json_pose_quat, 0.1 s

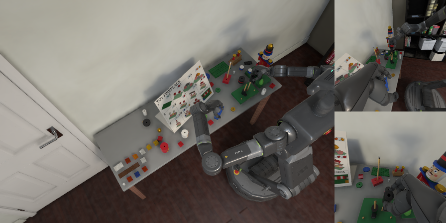R 463 -136 205, 14 38 -91, 94 -34 0, 14, tips 15 26 124, 15 65 125, 6 45 63, -10 43 56, -22 42 51. L 334 269 332, -41 -29 -86, -57 82 0, 27, tips 15 -18 125, 15 -76 126, 7 -44 74, -10 -40 66, -21 -39 60. Base. Camera -108 810 1684, 42 -19 -89, -55 -83 -8
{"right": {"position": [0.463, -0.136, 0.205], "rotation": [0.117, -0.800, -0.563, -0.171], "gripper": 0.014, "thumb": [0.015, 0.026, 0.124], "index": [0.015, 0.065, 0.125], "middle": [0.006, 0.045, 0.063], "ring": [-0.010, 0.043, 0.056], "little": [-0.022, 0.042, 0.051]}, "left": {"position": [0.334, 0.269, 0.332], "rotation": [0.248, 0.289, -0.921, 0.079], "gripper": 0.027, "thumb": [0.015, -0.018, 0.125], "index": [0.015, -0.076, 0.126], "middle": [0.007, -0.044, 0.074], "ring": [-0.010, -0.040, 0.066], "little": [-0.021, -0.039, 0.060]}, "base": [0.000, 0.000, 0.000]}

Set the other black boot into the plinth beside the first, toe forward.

{"right": {"position": [0.465, -0.134, 0.199], "rotation": [0.115, -0.795, -0.571, -0.172], "gripper": 0.001, "thumb": [0.016, 0.040, 0.120], "index": [0.017, 0.052, 0.121], "ring": [-0.011, 0.042, 0.056]}, "left": {"rotation": [0.249, 0.289, -0.921, 0.080], "little": [-0.021, -0.040, 0.060]}}
